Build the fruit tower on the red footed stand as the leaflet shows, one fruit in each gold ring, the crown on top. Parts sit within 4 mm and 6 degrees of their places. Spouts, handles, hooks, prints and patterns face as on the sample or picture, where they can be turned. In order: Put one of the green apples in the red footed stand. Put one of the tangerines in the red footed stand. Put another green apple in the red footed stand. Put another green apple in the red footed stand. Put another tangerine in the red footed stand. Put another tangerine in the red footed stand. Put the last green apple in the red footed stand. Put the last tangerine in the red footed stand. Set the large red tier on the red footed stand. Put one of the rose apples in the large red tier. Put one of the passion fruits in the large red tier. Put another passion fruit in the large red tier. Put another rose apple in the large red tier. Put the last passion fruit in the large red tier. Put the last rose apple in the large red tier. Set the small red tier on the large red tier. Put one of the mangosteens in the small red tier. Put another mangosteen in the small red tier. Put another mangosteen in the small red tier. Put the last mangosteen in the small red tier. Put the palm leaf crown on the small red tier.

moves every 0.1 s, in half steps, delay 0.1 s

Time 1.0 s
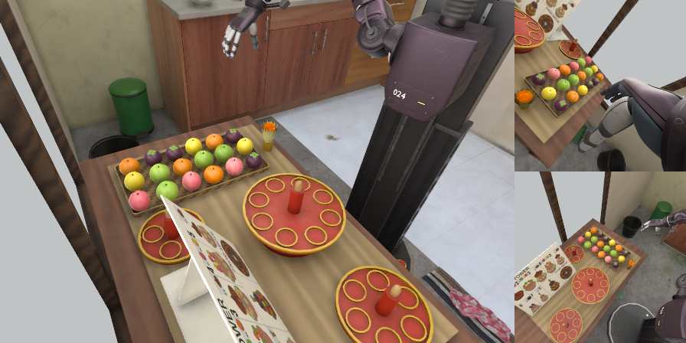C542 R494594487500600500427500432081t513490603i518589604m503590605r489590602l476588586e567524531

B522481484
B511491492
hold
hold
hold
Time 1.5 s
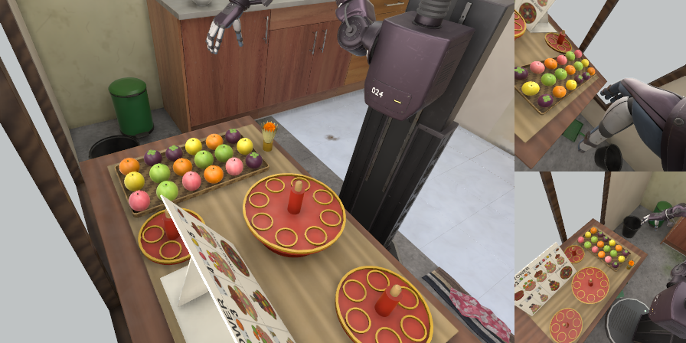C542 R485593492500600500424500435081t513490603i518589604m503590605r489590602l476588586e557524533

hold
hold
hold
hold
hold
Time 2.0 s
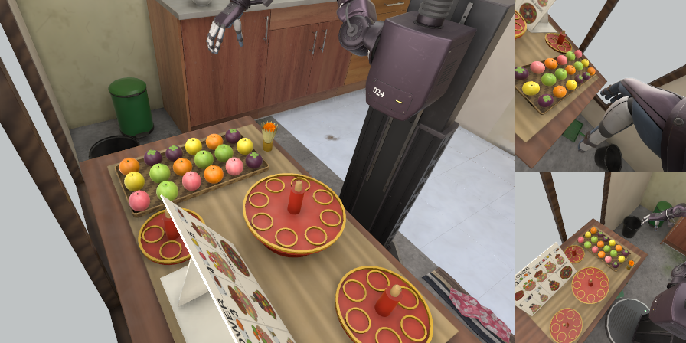C542 R485594492500600500424500435081t513490603i518589604m503590605r489590602l476588586e557524534

hold
Ri501500500r500489501l500497502
Rm501500500r500467495l501480506
Ri502500500m502500500r501448474l505453495
Rr502455458l506448471
Rr502477459l504466461
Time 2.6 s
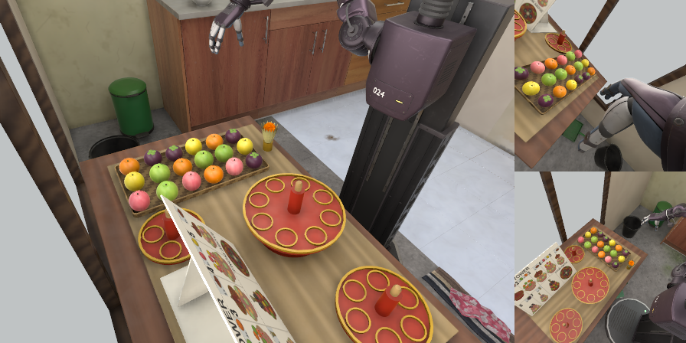C542 R485594492500600500424500435081t513490603i519589604m504590605r490557597l478566592e557524534

Rr500495476l501490470
Rr500500492l500500488
Rr500500498
R499500496498500500500r501500499l501500498
R498500492494500501500
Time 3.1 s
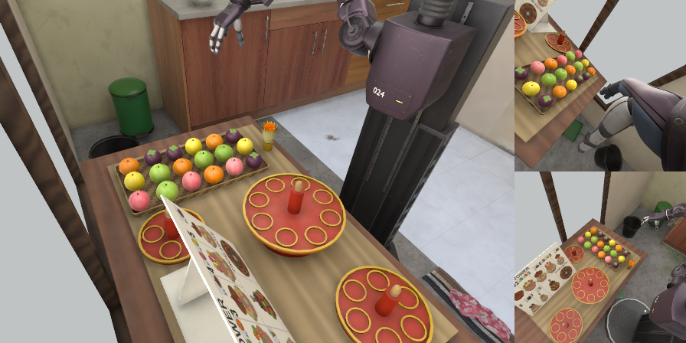C542 R485594492500600500424500435081t513489603i520589604m505590605r491534557l482532553e557524534

R496500484486500503500r500500499e496514511
R494500475479500505500l500500499e494522518
R490500465469502507500l500500499e491532523
R484498458461504509500e488544529
R479496453455506510500e485554532
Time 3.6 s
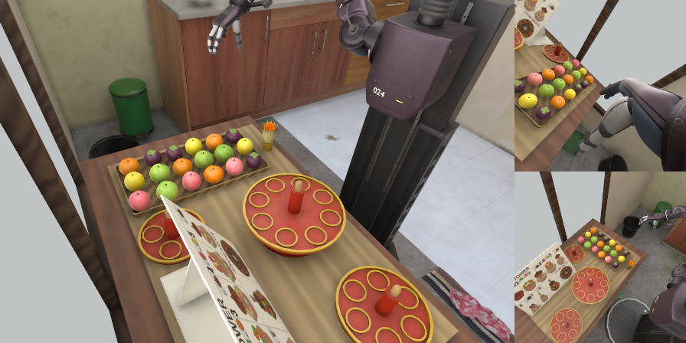C542 R483594488497599486424489435081t513489603i520589604m505590605r492534555l482532551e556528537

R472492451451510511500e479562535
R468492450449516510500e475570534
R462496449448520508500e468578530
R460504452451524501500e465584524
R460514452456528494500
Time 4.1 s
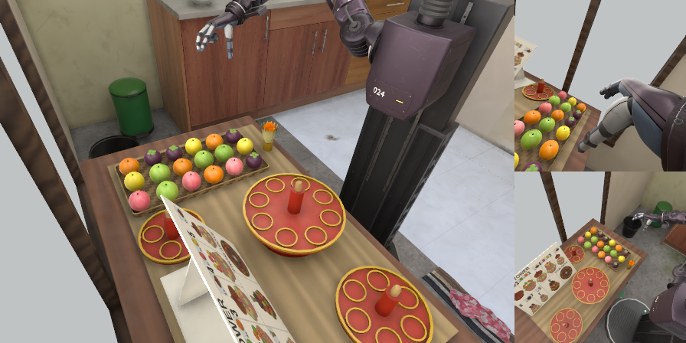C542 R476592475486585449421459454081t513489603i520589604m505590605r492534555l482532551e551543544

R467526446464528486500e453588509
R476540438475526479500e446586498
R488554429489518472500e439582485
R501560422504508470500e437572473
R511556424523494476500e436558463
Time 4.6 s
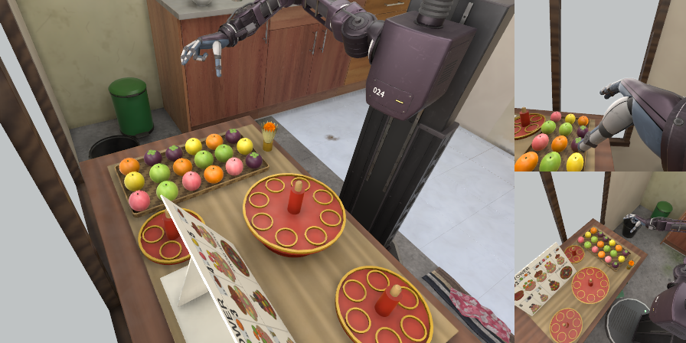C542 R468599461483571431409462484081t513489603i520589604m505590605r492534555l482532551e539564545

R516546435538480487500e442542460
R515530449547468500500e450530462
R514516464549462507500
R517506474548456512500
R521500477544450513500
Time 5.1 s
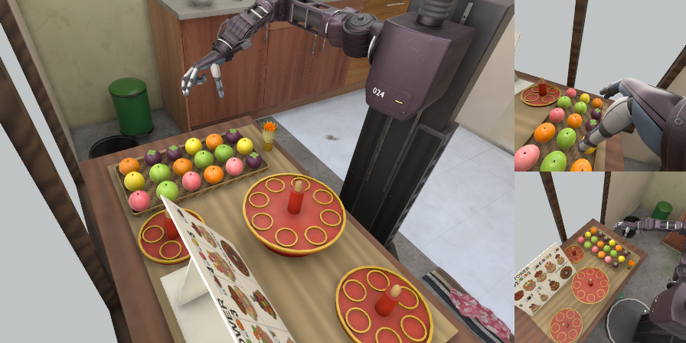C542 R471610447499589454411478460081t513489603i520589604m505590605r492534555l482532551e525574536

R526496478540446512500
R530494477535442510500
R532490478529442510500
R533488482525444509500
R531484485518448508500
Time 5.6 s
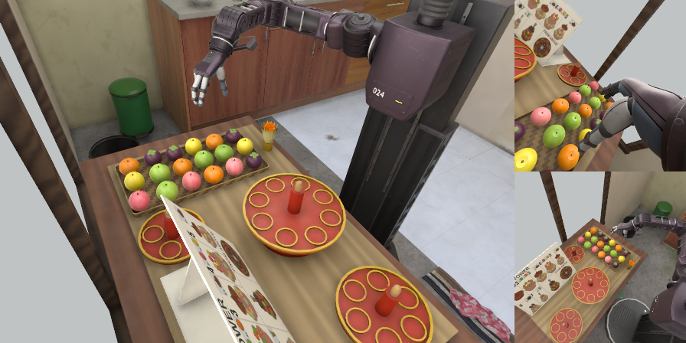C542 R477609443504599486440491420081t513489603i520589604m505590605r492534555l482532551e518577528

R530486487514452507500
R526486488512458506500e486496483
R523488491509464504500
R519490492505472503500
R513492495503482503500
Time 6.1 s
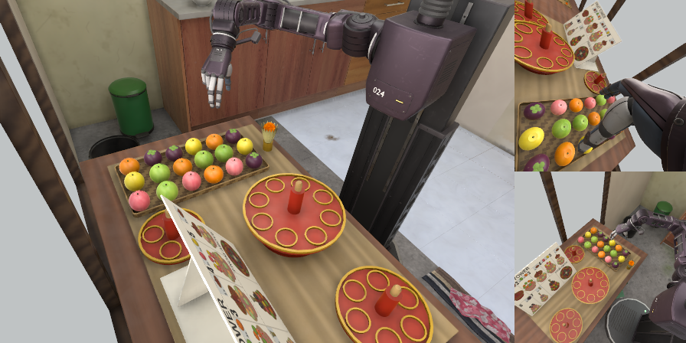C542 R484606441501600499476499403081t513489603i520589604m505590605r492534555l482532551e514577523

hold
hold
R502500498500500500500
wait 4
R504498499
hold
R503498497
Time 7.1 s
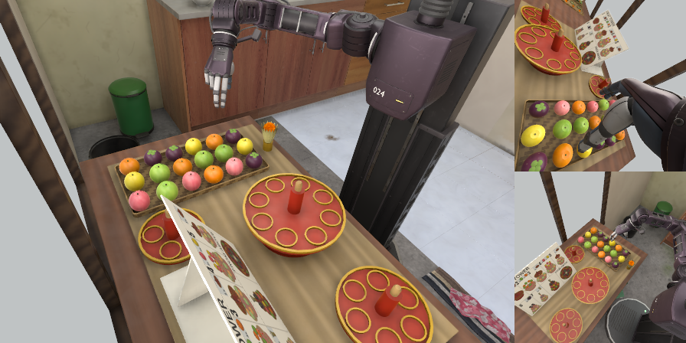C542 R485605440500600500484500401081t513489603i520589604m505590605r492534555l482532551e513577522

hold
hold
hold
R502522500t500511501i500492501m500488500
R502546500t500512501
R502574500t500507501
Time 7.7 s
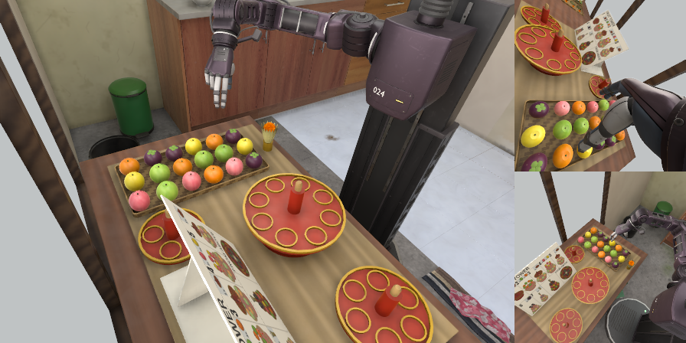C542 R485606440500600500484500401081t513491604i520587605m505588605r492534555l482532551e513577522

R502588500t500504500i500495500m500496500
R502598500t500505500i500497500m500498500l500500499
R504594499t501518500i500492501m500492499r500500498l500500498
R504580499t500507501i500497501m500496500r500501500l500500499
R502560500t500496500i500499500m500501500r500500501
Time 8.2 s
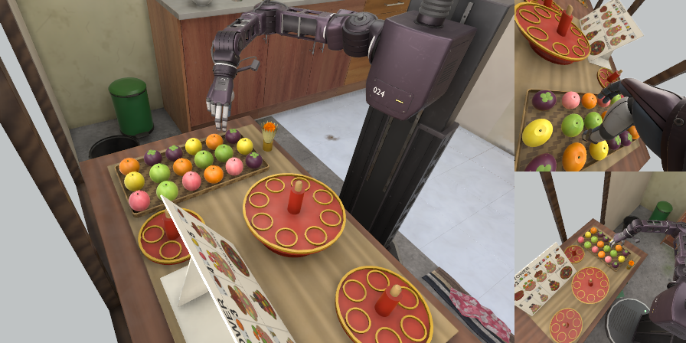C542 R486627440500600500484500401059t513505605i520577606m505576605r492534555l482532550e514581524

R502534500i500502499r500500501l500500501
Rm500504500
hold
R502498498
hold
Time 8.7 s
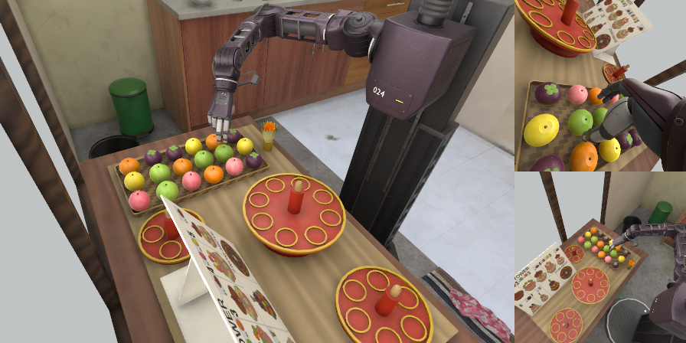C542 R486636440500600500484500401063t513501605i520577605m505577605r492534555l482532550e514583523

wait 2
R497522497
R492544494502498500500
R493562495
R497568497e493514487
R502566500
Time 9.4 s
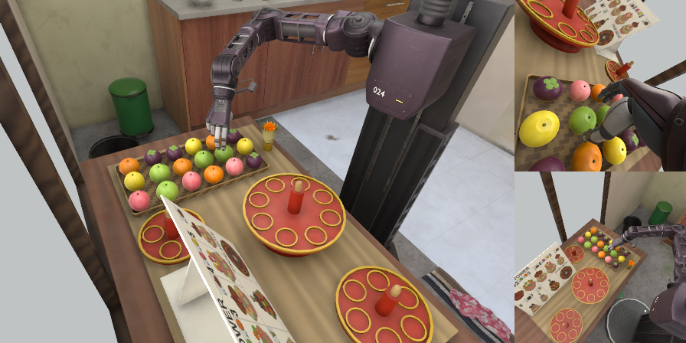C542 R484643439500600501485501401063t513501605i520577605m505577605r492534555l482532550e513586521

R502554500
R502532500
R502514500
hold
hold
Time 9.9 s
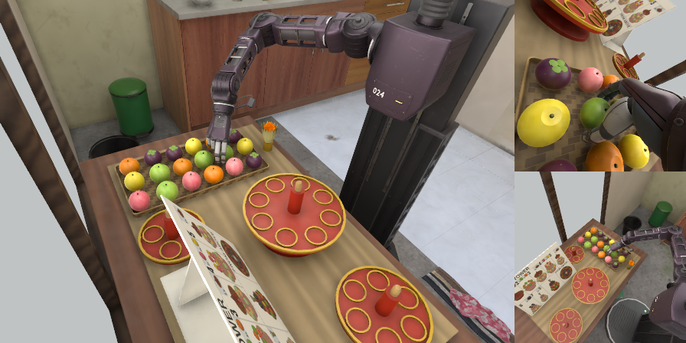C542 R484654439500600501485501401063t513501605i520577605m505577605r492534555l482532550e513589519

hold
Rt500504500i500494500m500495500
hold
Ri500494500m500495500
Rt500503500i500494500m500495500
Rt500504500i500495500m500495500
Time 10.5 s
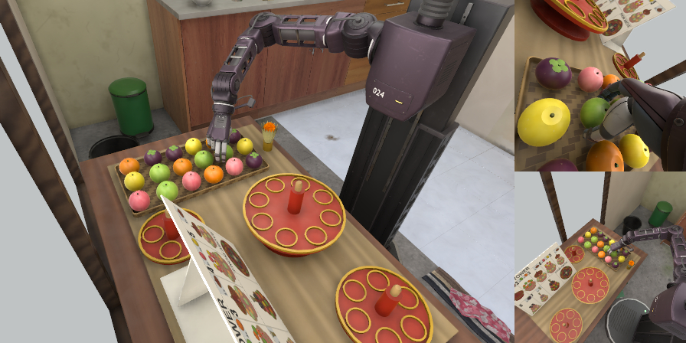C542 R484654440500600501485501401054t513505605i520571605m505572605r492534555l482532550e513589519

Rt500500499i500499500m500495500
Rt500499500m500495500
Rt500503500i500498500m500499500
Rt500509500i500496500m500498499r500500498l501501498
Rt500510500
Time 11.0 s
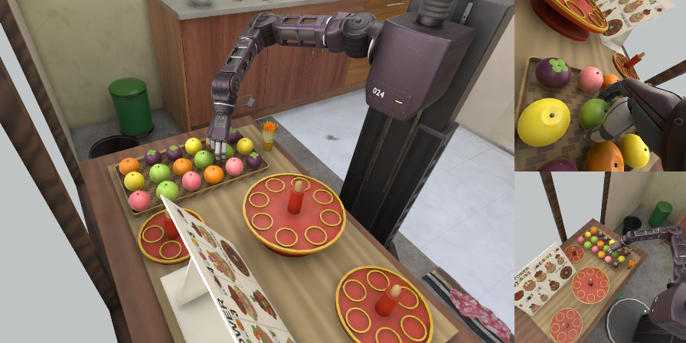C542 R484654440500600501484501401051t513504604i520569605m505568605r492534555l482532550e513589519

Rt500509500i500496500m500497499r500500497
Ri499495500m500496500l500500498
R503484497r500500498l500500498
R503456497r500500498
R516434488
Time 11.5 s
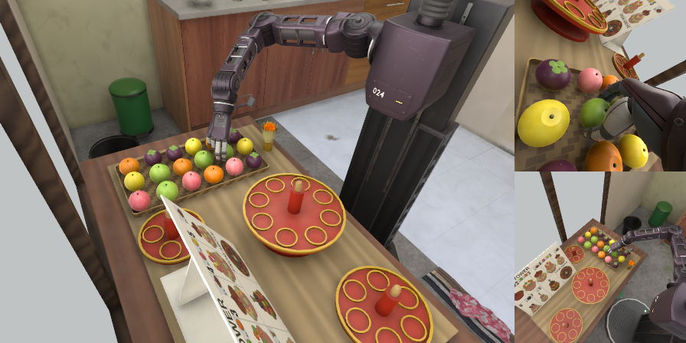C542 R484652439500600501485501401049t513506605i520568606m505568605r492534552l482533547e513588519

R542426468500498500500m500496499r500500498l500500498
R566434448500496500500
R582446434500492500500
R591458430500490500500
R594464427500490500500r500501499l500501499
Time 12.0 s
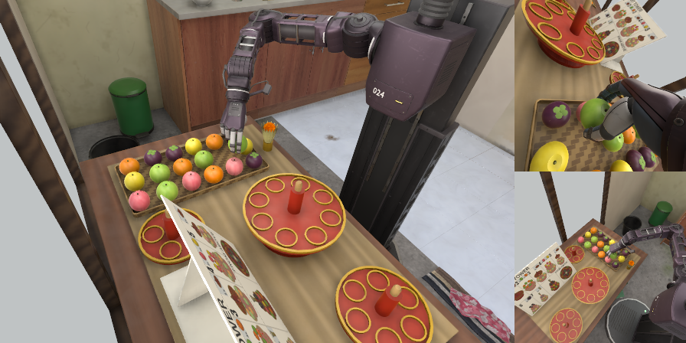C542 R497637429500600501488501401049t513506605i520568606m505568605r492534550l482533545e511586518

R594468427500490500500
R594468425500490500500
R596470425500490498500e473510416
R596472425500490498500r500501499
R596478425498492498500
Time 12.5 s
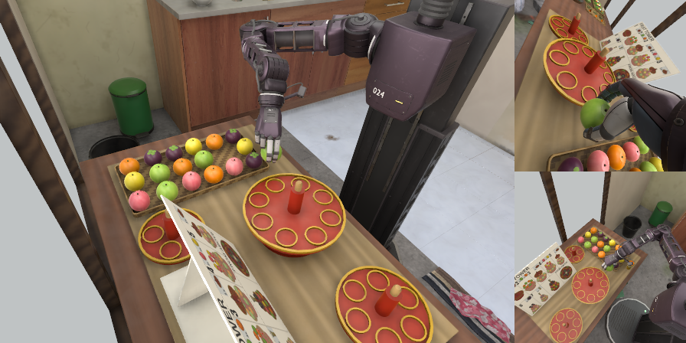C542 R520629411500600501496501400049t513506605i520568606m505568605r492535549l482534544e505589501

R596486425498492500500
R579506441500494500500
R545534465
R518542488
R504528499
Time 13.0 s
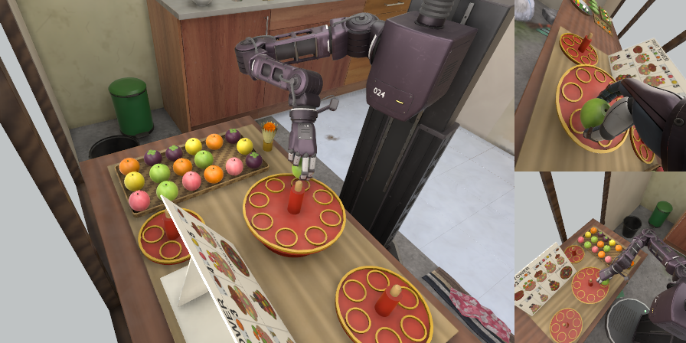C542 R537631397500600501501501400049t513506605i520568606m505568605r492535548l482534544e503594479

R502508502
hold
hold
hold
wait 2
R502508500
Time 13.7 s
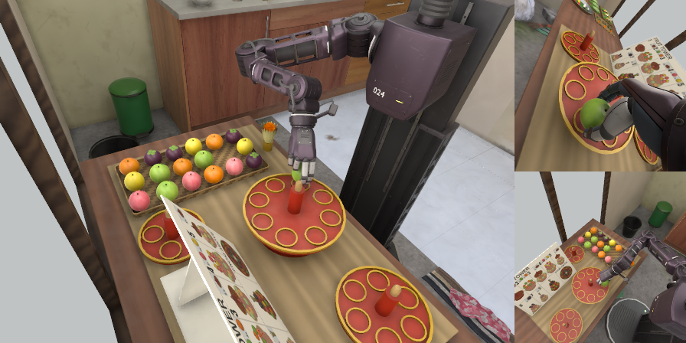C542 R537633398500600500501500400049t513506605i520568606m505568605r492535548l482534544e503597479

R502518498
R502522498
R502520500
R502512500
R502506500500500502500
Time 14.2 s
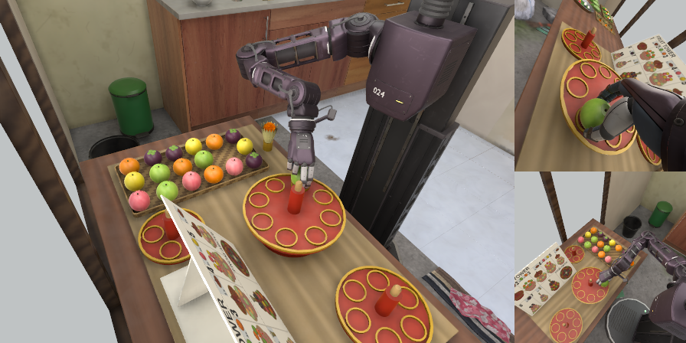C542 R537637397500600500501500400049t513506605i520568606m505568605r492535548l482534544e504599479

hold
hold
hold
Rt500504500i500498500m500498500
Rt499500500i500499500m500499500
Rt500498500i500502500m500502500
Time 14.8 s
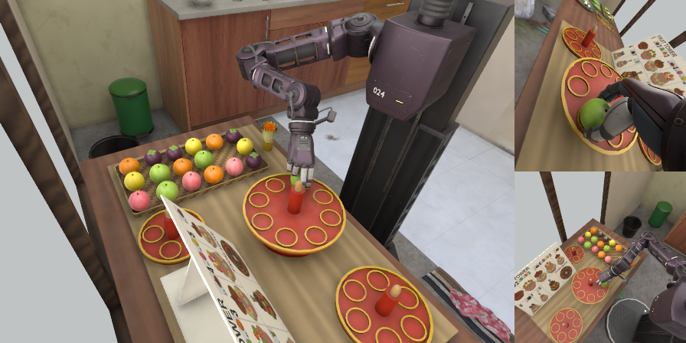C542 R537638397500600500501500400050t513506605i520568606m505568605r492535548l482534544e504599479

Rt500496500i500505500m500504500
Rt500494500i500510500m500510500r500500501l500500501
Ri500508500m500508500l500500502
Rt500499500r500499505l500499503
Ri500501500
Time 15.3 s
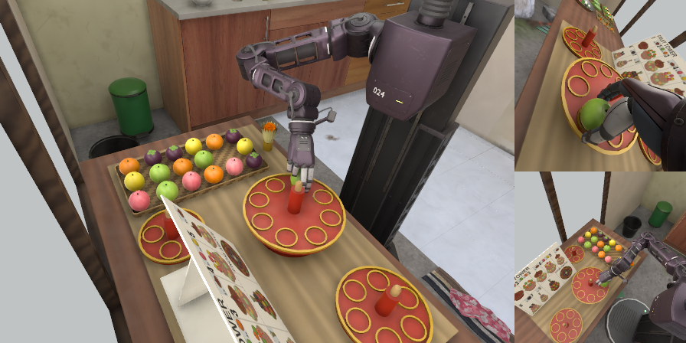C542 R537638397500600501501501400065t512499605i520577606m505577605r492535549l482534545e504599479

R502486500
R502462500l500500501
R489444505r500500502l500500501
R464444514498502500500e489456531
R436460525496502499500r500499502l501499503
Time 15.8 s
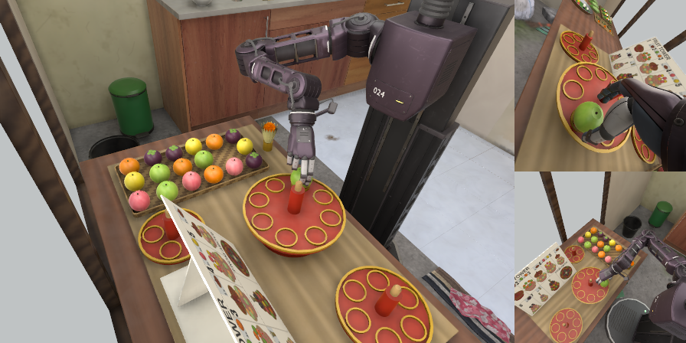C542 R536630398500600500501500400064t512501605i520578606m505577605r492534554l481533548e503596479

R413486534494504499500
R402504539492504500500
R398516539490504500500
R400518539490504500500
R400520539490506500500
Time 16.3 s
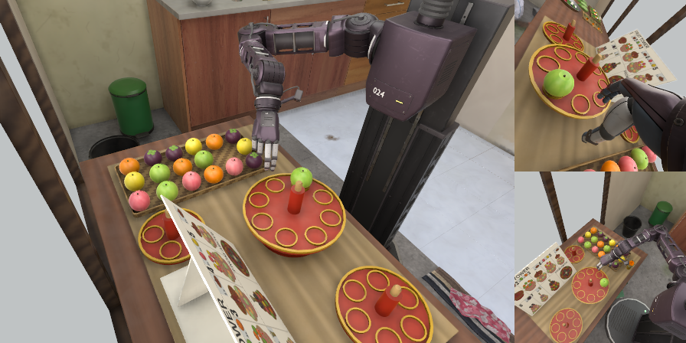C542 R513629407500600494498494400064t512501605i520578606m505577605r492533556l482532550e504590497

R398524539490506500500
R398526539490506502500
R402530537490504502500
R405532534492504502500
R422538526494504501500
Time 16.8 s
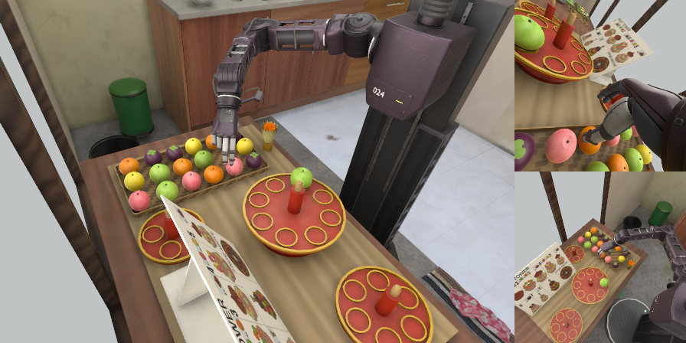C542 R488635416500599485494485401064t512501605i520578606m505577605r492533556l482532550e507590508

R451544511
R478540503498500502500
R493522497
hold
hold
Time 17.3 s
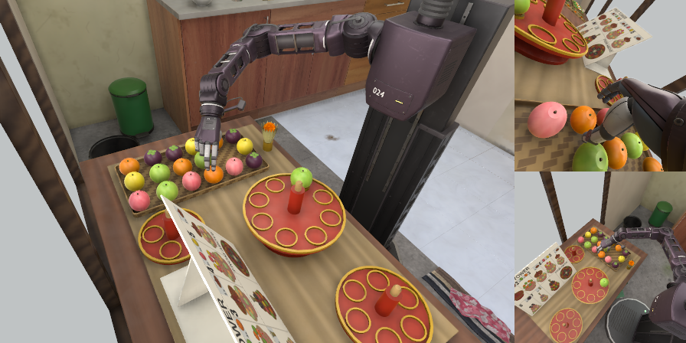C542 R479644418499599483493483402064t512501605i520578606m505577605r492533556l482532550e508594507

R504498499
hold
hold
R503520495
R502544491e499514488
R502558489e498518482
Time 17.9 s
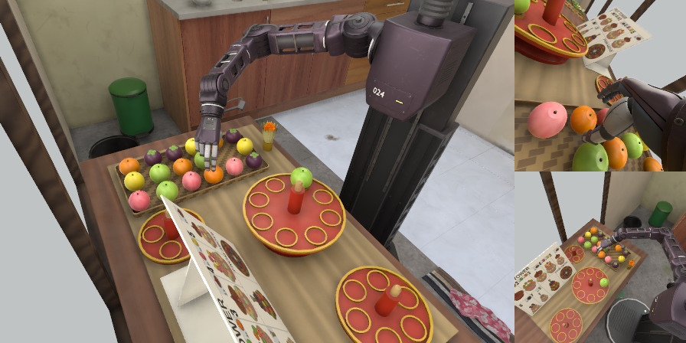C542 R479646418499599483493483402064t512501605i520578606m505577605r492533556l482532550e508595506

R500552490
R503534493
hold
hold
hold
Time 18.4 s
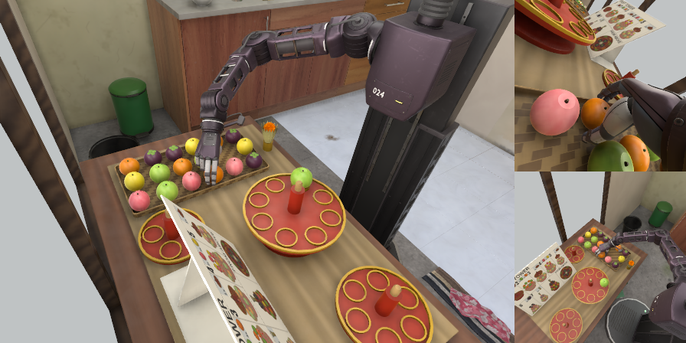C542 R479655416499599483493483402064t512501605i520578606m505577605r492533556l482532550e508598504

hold
Rt500505500i500497500m500495500
hold
Ri500497500m500495500
Rt500504500i500497500m500495500
Rt500504500i500497500m500495500
Rt500504500i500497500m500495500
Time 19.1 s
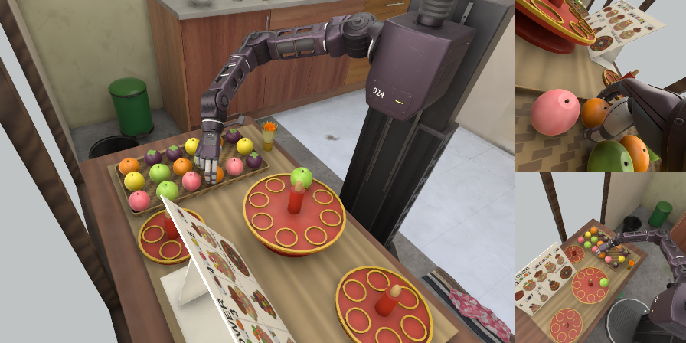C542 R479655416499599483493483402055t512506605i520574606m505572605r492533556l482532550e508598504

Rt500499500i500496500m500498500
Rt500499500i500496500m500501500
Ri500496500
Ri500496500
Ri500499500
Rt500505500i500499500m500497500l500500499
Rt501509500i500497499m500495499r500500498l500500498
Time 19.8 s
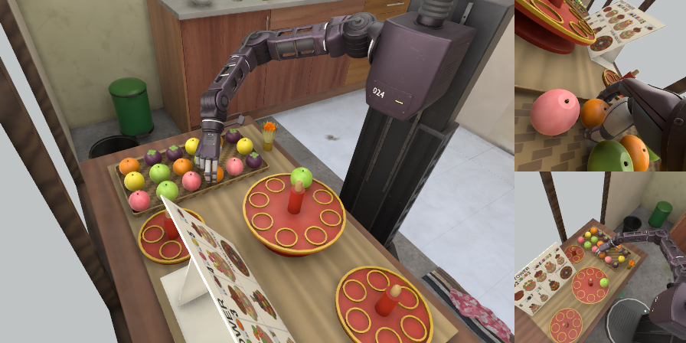C542 R479655416499599483493483402051t512505604i520568606m505570605r492533556l482532550e508598504

Rm500496499
R502494500i500495499m500496499r500500497l501500498
R502470500t500508500l501500498
R505440497r500500498
R519414483r500500498l500500498
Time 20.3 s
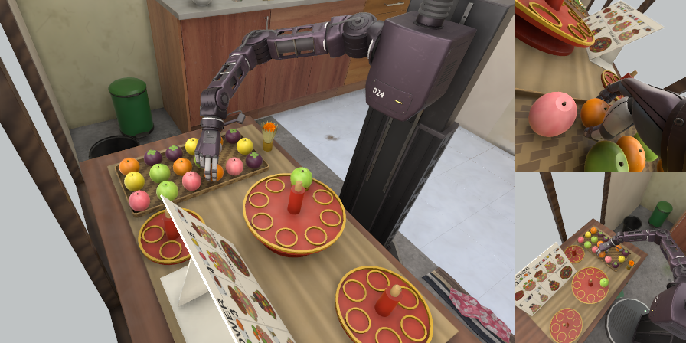C542 R479650416499599483493483402047t512508605i520568605m505568605r492533552l483533547e507596505

R536404469
R554408451r500500498l500500498
R568420437
R576430429
R580436427
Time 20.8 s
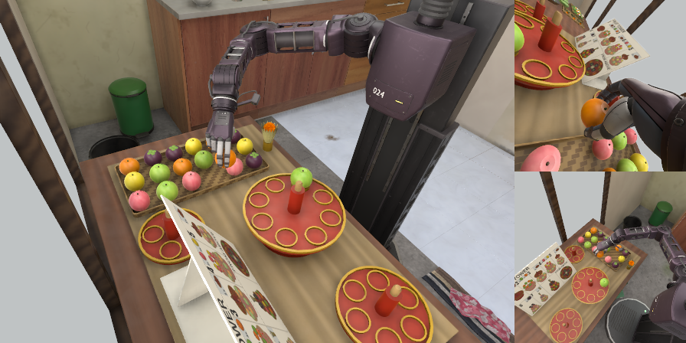C542 R490631406498599483493483402047t512508605i520568605m505568605r492533550l482533545e505590502

R582440426t501507499r500501499l500501499
R583444424e486488427
R585450423e488484419
R587454421e492484410
R589460420r499501499l500501500e497488406
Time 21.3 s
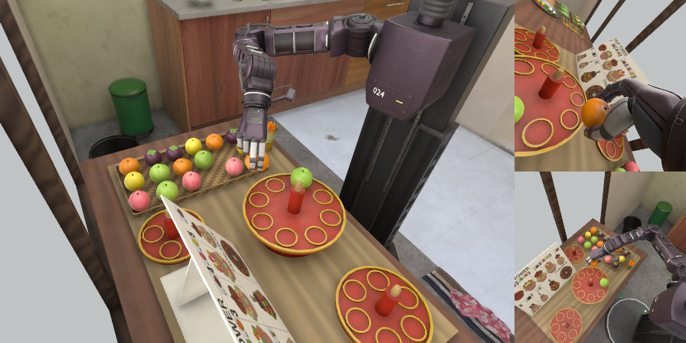C542 R509617388499599483493483402047t513508604i520568605m505568605r492534549l482533544e501588485

R589464420498500500500
R592476418
R590488418
R587514421
R582540428
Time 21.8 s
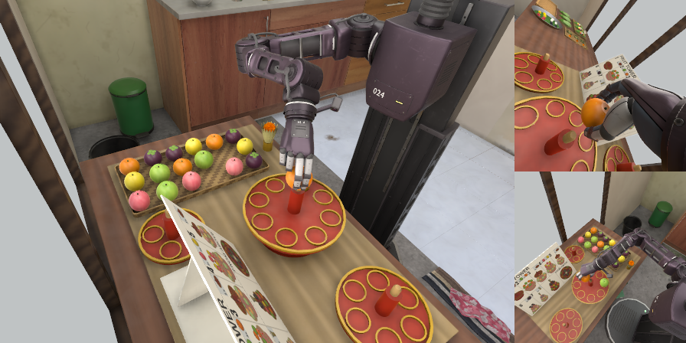C542 R531611367499598483493483402047t513508604i520568605m505568605r491535548l482534544e503586460

R562572447
R541594464e527554467
R519592483e519552492
R509576496e511542504
R504546501
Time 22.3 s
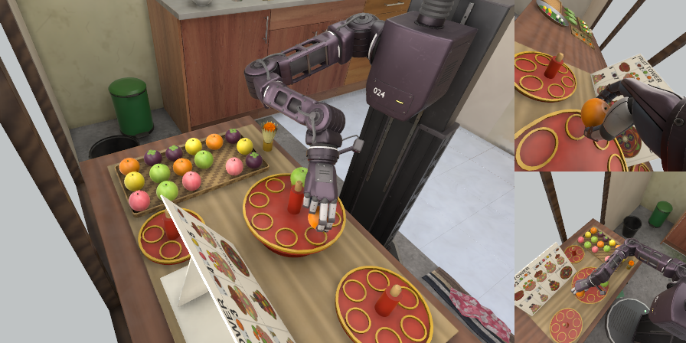C542 R542630357499599483493483402047t513508604i520568605m505568605r491535548l482534544e511596447

hold
hold
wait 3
R500508500
R500518500502500500500
R500524500
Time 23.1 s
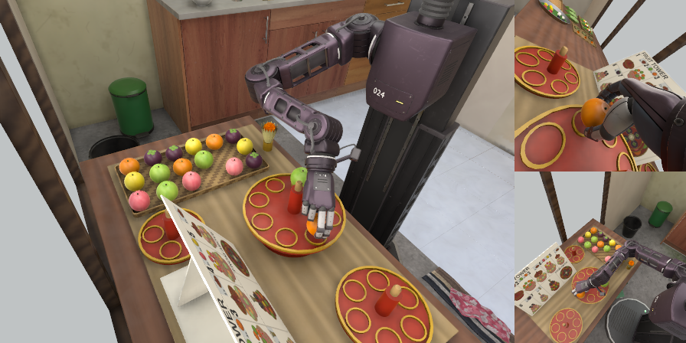C542 R542634357499598482493482402047t513508604i520568605m505568605r491535548l482534544e511599447

R502520500
R504512499
hold
hold
R502498502
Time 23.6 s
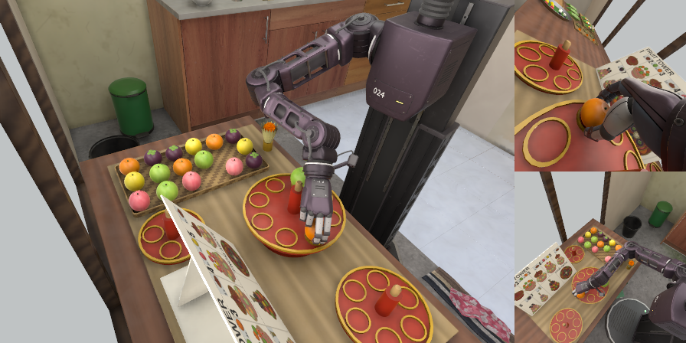C542 R541639357499599483493483402047t513508604i520568605m505568605r491535548l482534544e512602448

hold
Rt500504500i499498500m500498500
Rt500501500i500499500m500499500
Rt500498500i500502500m500502500
Rt500496500i500504500m500504500
Rt500493500i500509500m500509500r500500502l500500501
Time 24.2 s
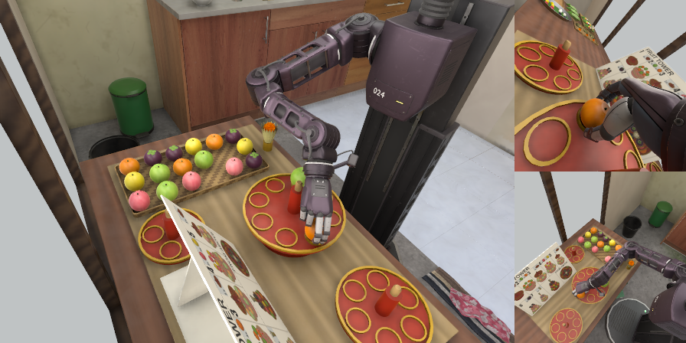C542 R541638358499599483493483402050t512506604i520569605m505569605r491535548l482534544e512602448

Rt500494500m500507500r500498503l500500502
Rt500497500i500505500r500499505l500499503
hold
R502484502t500501500l500500502
R503458505r500500502l500500501
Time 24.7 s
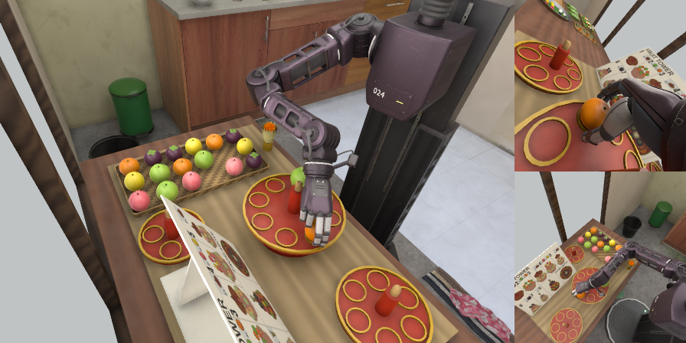C542 R541638358499599483493483402063t512501604i520577605m505577605r491534553l482534547e512602448

R501428514l500500501
R497404523r500500502l500500501
R482398537502500500500
R465406553504500499500l501500501e467436546
R446428570506500499500e465444572
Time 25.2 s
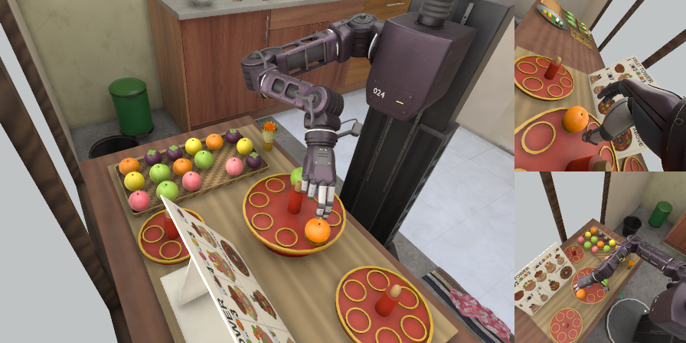C542 R539619363499599484493484402062t512502604i520577605m505577605r491534555l481534548e508592450

R432450579506500501500
R424476583506500501500
R420490584506500501500l500499501
R416504583506500499500
R416512581506500499500
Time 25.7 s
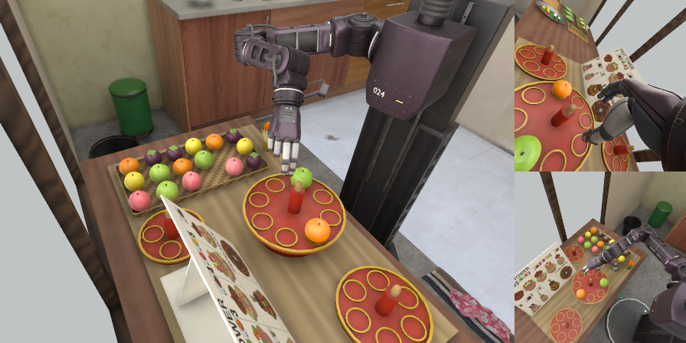C542 R521610383499599488493488401062t512502604i520577605m505577605r491534556l482533549e501584471

R416520581506500501500
R420526580506500501500
R419530578508500500500
R417534578
R417536576506500501500
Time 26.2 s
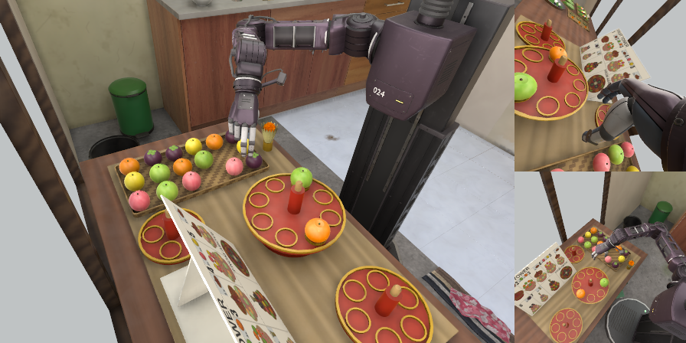C542 R500616403500600493493493400062t512502604i520577605m505577605r491534556l482533550e502585493

R419540576506502501500
R420544573506500501500e514502546
R422550573506500501500e513500538
R426556570
R429564565504500501500
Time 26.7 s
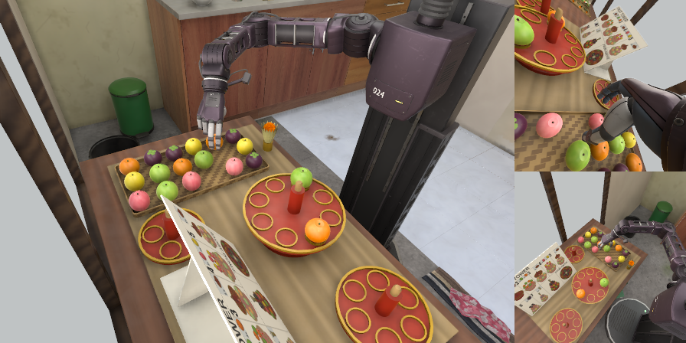C542 R480627422500600498493498400062t512502604i520577605m505577605r491534556l482533550e506585506

R446568549504500501500
R468568530
R489554513
R498528502
hold
